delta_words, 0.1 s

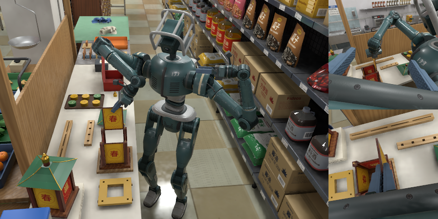R -235 849 1277, -62 78 -8, -13 0 99, 3. L 195 606 1290, -98 7 21, 22 32 92, 110. Base. Camera 1154, 2 55 84, 100 -4 0

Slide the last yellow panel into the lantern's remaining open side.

R down 4 close 3 B500500500
